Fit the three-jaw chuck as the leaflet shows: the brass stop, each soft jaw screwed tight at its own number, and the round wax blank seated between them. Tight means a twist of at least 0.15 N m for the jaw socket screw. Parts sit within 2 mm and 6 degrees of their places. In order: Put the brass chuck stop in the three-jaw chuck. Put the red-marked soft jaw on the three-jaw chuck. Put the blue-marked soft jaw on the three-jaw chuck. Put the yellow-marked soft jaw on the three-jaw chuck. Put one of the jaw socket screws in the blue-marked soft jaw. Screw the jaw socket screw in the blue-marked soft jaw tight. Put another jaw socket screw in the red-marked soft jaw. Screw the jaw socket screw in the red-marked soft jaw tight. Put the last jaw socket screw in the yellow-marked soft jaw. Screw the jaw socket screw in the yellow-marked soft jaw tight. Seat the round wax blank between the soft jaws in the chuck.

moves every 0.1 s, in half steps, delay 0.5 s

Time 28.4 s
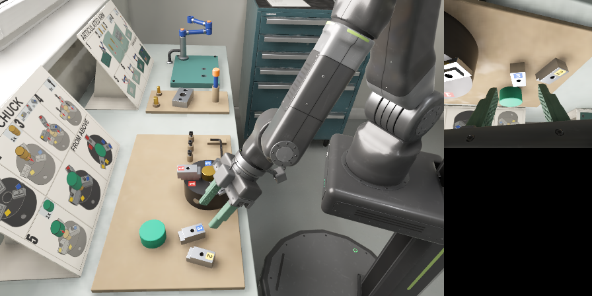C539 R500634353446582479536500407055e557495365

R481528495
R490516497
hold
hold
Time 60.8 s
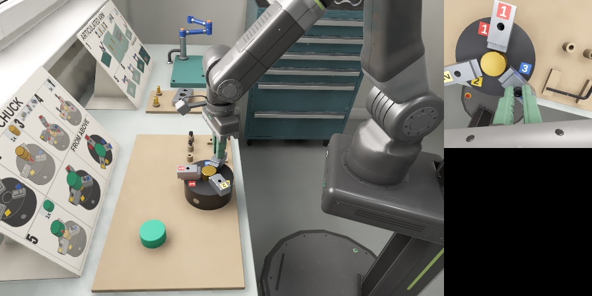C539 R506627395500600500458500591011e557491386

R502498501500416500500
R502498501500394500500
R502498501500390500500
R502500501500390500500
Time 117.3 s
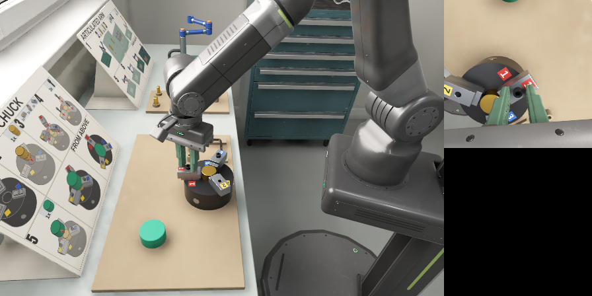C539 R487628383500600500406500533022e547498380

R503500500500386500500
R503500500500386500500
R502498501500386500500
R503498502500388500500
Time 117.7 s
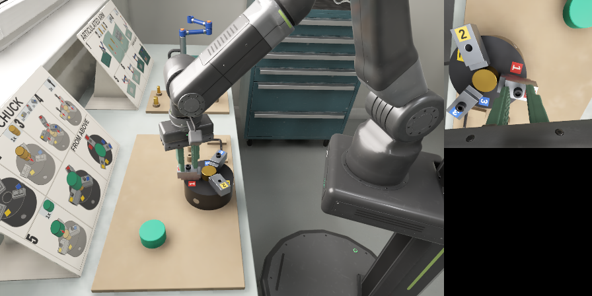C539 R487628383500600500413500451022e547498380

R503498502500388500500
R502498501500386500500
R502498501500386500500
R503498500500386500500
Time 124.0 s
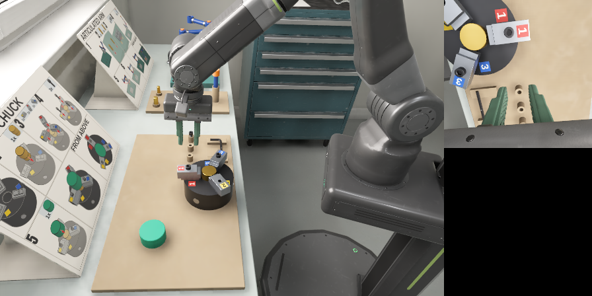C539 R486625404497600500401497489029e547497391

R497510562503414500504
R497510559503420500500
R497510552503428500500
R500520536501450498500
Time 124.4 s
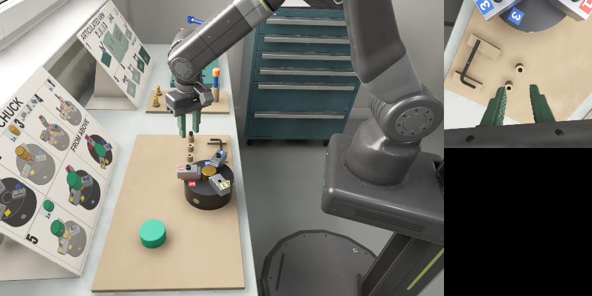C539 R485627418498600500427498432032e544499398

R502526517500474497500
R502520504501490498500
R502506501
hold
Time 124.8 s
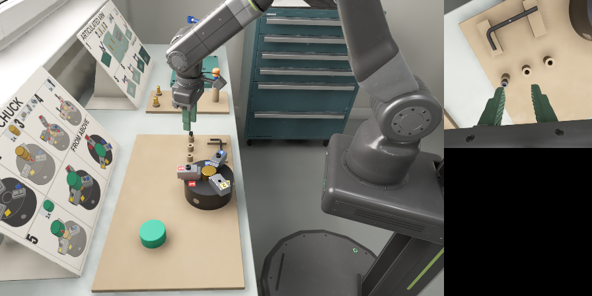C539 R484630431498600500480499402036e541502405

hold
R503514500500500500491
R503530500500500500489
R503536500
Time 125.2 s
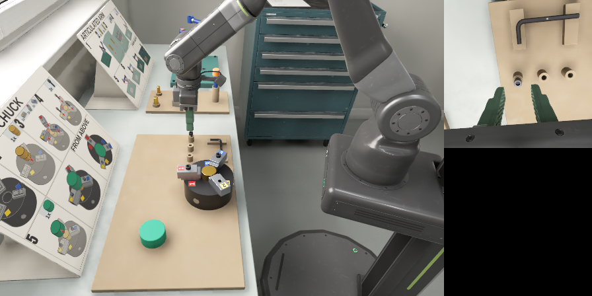C539 R484634436500600500505500400036e538505409

R503528500
R503514500
hold
R500498500
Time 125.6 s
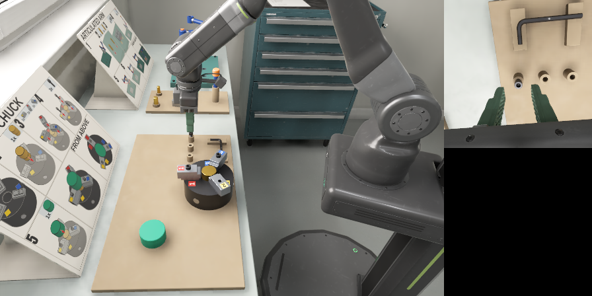C539 R484637436500600500505500400036e537506409

R501500498500500500475
hold
hold
hold
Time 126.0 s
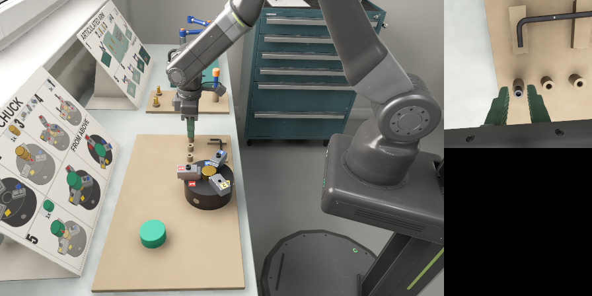C539 R484642436500600500505500400025e533509409

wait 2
R502474501
R502448497500496500500
R510438477500468500500
R520448452500438500500
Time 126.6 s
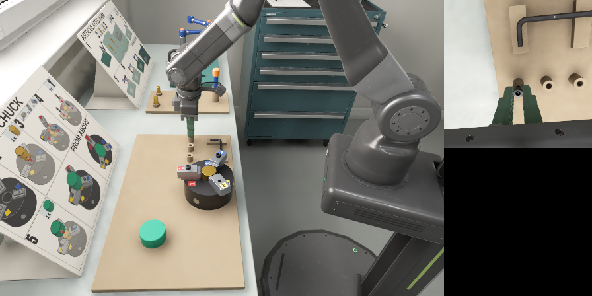C539 R484642436500600500505500400012e533509409

R526458434500414500500
R531466425500402500500
R531470422500396500500
R532470421500394500500
R532470421500394500500
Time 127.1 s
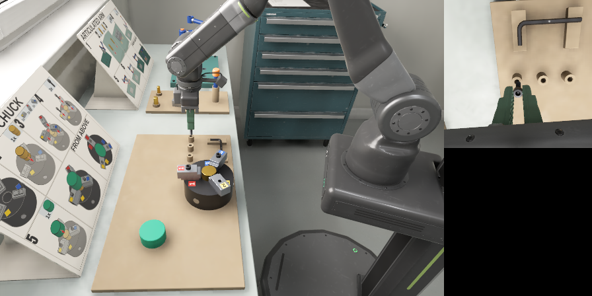C539 R485634434500600500514500401012e539504407

R532470421500394500500
R531470422498394499500
R532470424498394499500
R534470422500396500500
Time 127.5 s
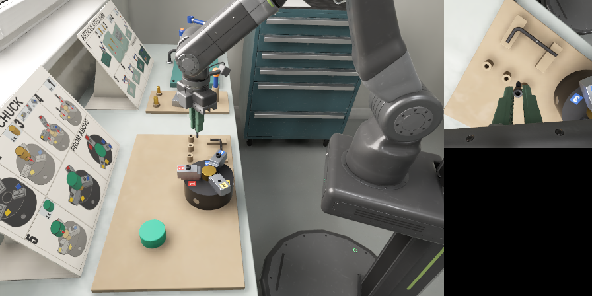C539 R490626419499600500574501433012e548497399

R532470421500396500500
R532470421498394499500
R530474424498396499500
R528490433498406499500
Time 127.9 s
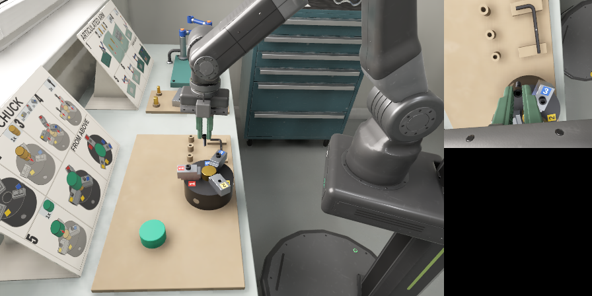C539 R497620402499600500600501505012e557491390

R525508443498422499500
R514530466499452502500
R506540487499480502500
R503528500
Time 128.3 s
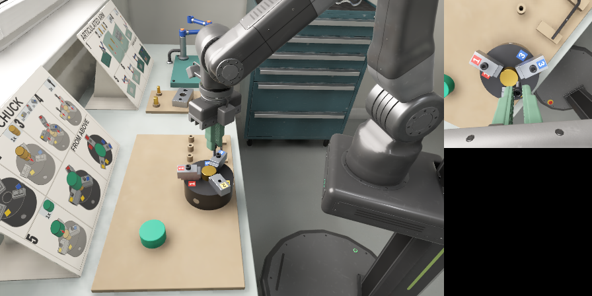C539 R503613385500600500567500574012e567487384

R502510501
R502500501500500500500
hold
hold
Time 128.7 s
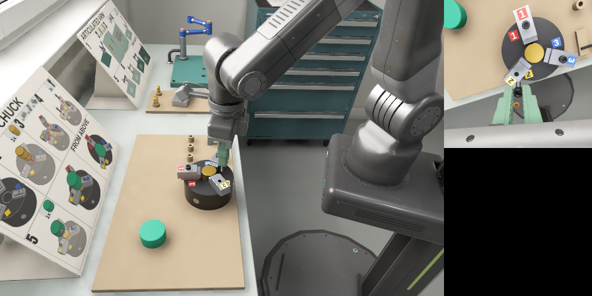C539 R508615373500600500517500599012e569487380

R499502502
R494504501
R493506502
R495508503
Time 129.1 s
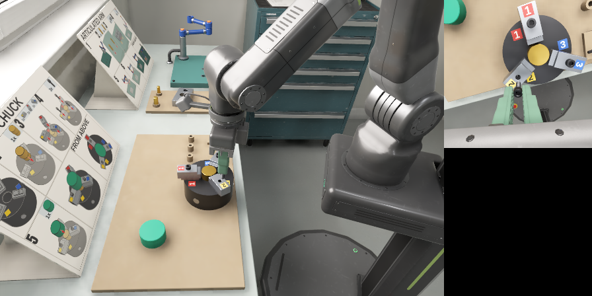C539 R508619373500600500515500599012e566488378

R499510502
R502510501
R502510501
R502510501
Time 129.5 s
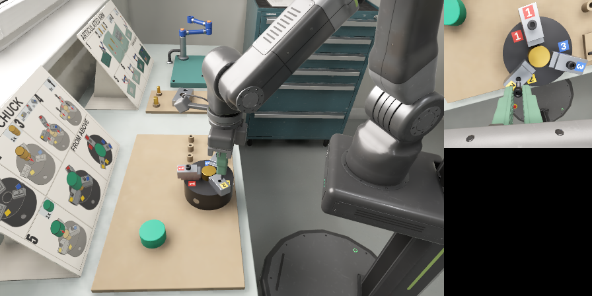C539 R507619373500600500515500599012e565488378

R502510501
R502510501
R502512501
R502512501
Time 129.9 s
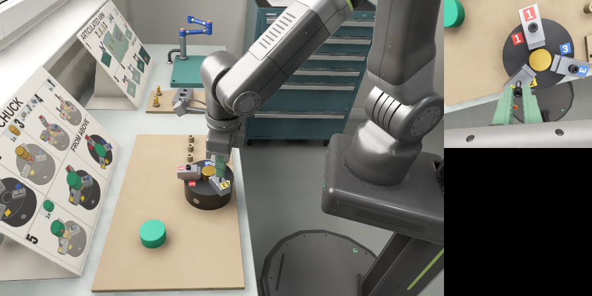C539 R507622373500600500515500599012e563489378

R502510501
R502508501
R502506501
R502500501
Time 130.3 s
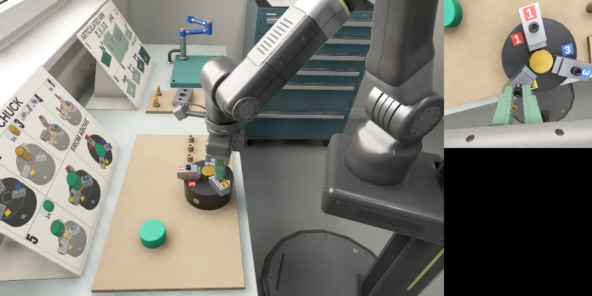C539 R507624373500600500515500599012e561490377

hold
hold
R503498500500546500500
R503498500500594500500
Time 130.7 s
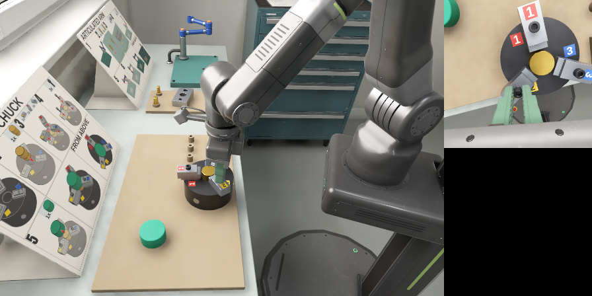C539 R507627373500600500515500599012e559491376

R503498500500612500500
R503498500500614500500
R503498500500614500500
R501498498500614500500
R501498498500614500500
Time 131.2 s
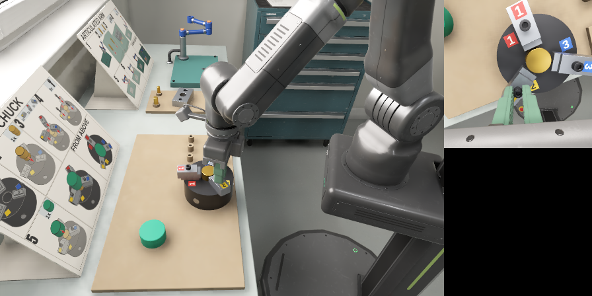C539 R507627373500600500537500593012e559492376

R501498498500614500500
R501498498500614500500
R501498498500614500500
R501498498499614502500
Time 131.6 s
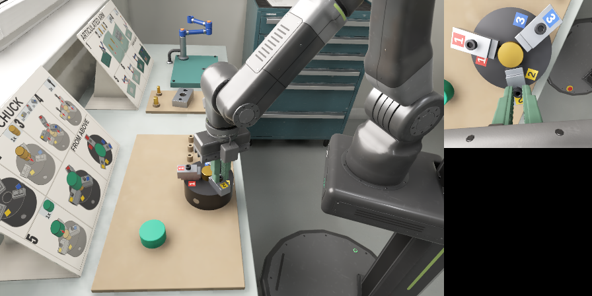C539 R507627373500600500594500535012e559492376

R501498498499614502500
R500498500499614502500
R500498500500614500500
R500498500500614500500
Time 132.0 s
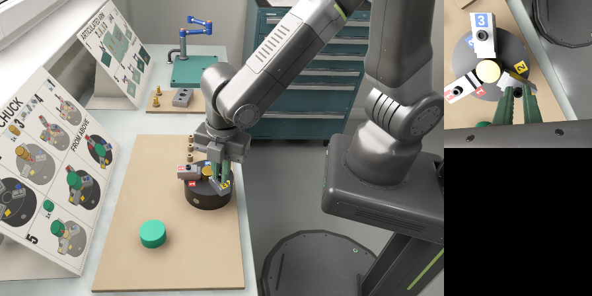C539 R507627373500600501589500454012e559492376

R500498500499614502500
R500498500499614502500
R500498500499614502500
R500498500499614502500
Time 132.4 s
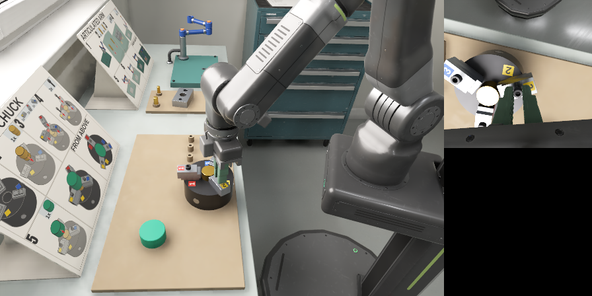C539 R507627373500600500525500403012e559492376

R500498500500612500500
R500498500500612500500
R500498500499614502500
R500498500499614502500
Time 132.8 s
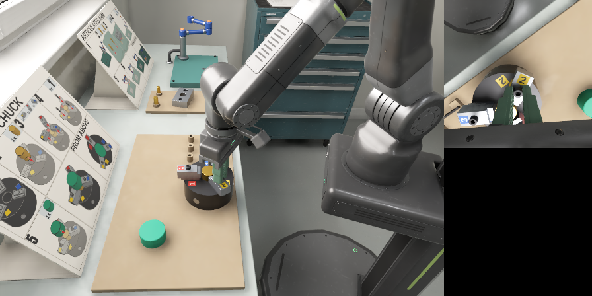C539 R507627373500600500445500417012e559492376

R500498500500614500500
R502498501502614501500
R502498501502606501500
R502498501499566502500
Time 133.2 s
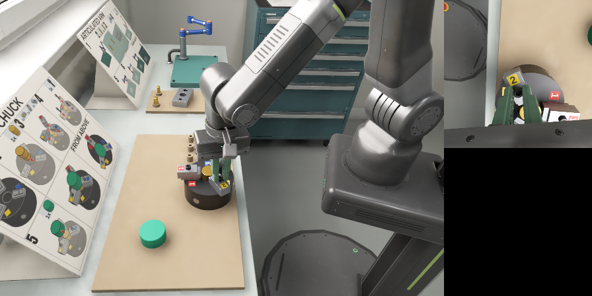C539 R507627373501600500401501485012e559492376

R502498501499524502500
R502498501500504500500
hold
hold
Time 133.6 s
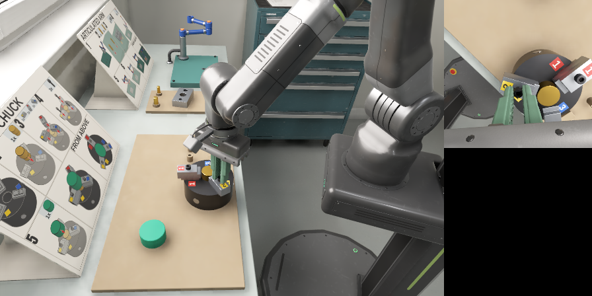C539 R507627373500600500423500564012e559492376

R502498501500500500510
R502498501500500500509
hold
hold
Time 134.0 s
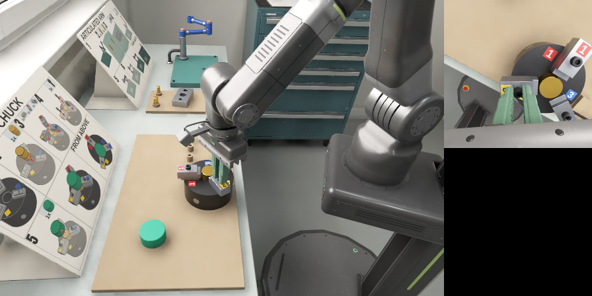C539 R507627373500600500437500578012e559492376

R503500500500492500500
R503500500500454500500
R502500501500414500500
R502498501500396500500
R502498501500392500500
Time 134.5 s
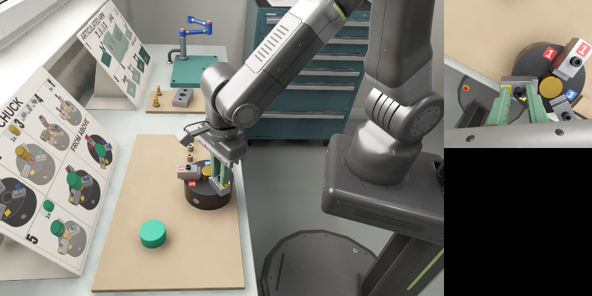C539 R507627373500600500437500578021e559492376

R502498501500390500500
R502500501500390500500
R502500501500392500500
R502498501498392499500
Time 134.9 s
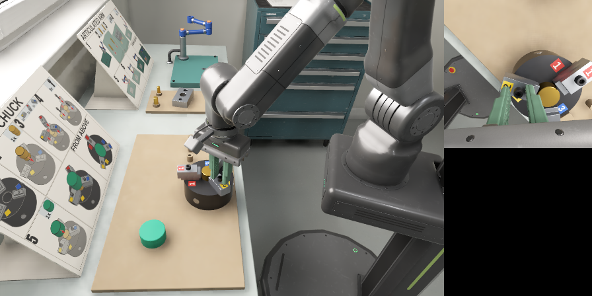C539 R507627373500600500411500545021e559492376

R502498501498392499500
R502498501500392500500
R502500501500390500500
R502500501500390500500
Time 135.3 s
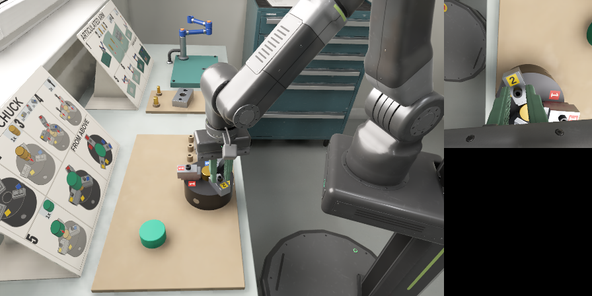C539 R507627373500600500406500466021e559492376

R502498501500392500500
R502498501500392500500
R502498501500390500500
R502500501500390500500
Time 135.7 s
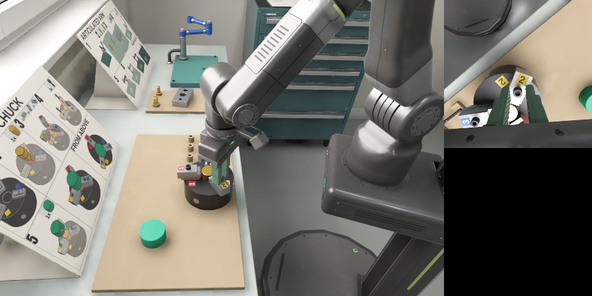C539 R507627373500600500458500409021e559492376

R503500500500392500500
R503498500500392500500
R502498501500390500500
R502498501500390500500
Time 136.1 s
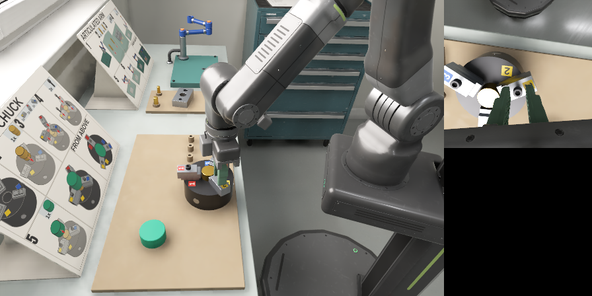C539 R507627373500600500537500407021e559492376

R502500501500392500500
R502500501500392500500
R502500501500392500500
R502498501500390500500
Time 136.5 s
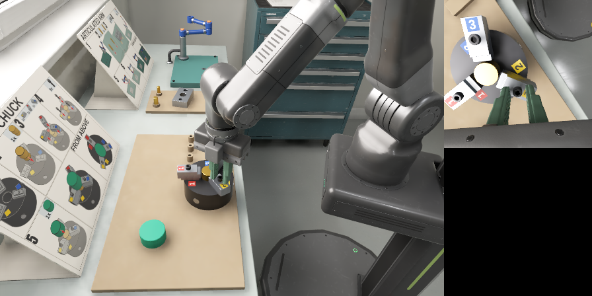C539 R507627373500600500593500462021e559492376

R502498501500390500500
R502498501498398499500
R502498501498436499500
hold
